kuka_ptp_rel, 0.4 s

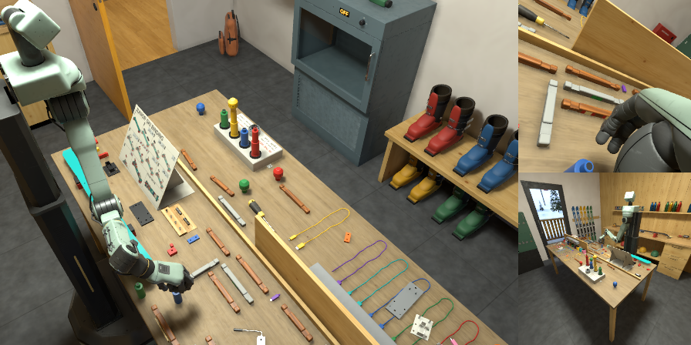R joints 98 20 95 35 -99 -60, 131 -536 931, 0 0 -100, 89 -45 0, 46, tips 19 24 148, 31 89 150, 8 88 149, -13 49 80. Torso joints 705. Base. Camera -78 -1358 2298, 40 58 -71, 82 -57 0

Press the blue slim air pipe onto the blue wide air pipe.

PTP_REL {A1 0.03, A2 -0.33, A3 -0.31, A4 -0.05, A5 0.50, A6 -0.38}
GRIP(45.7)
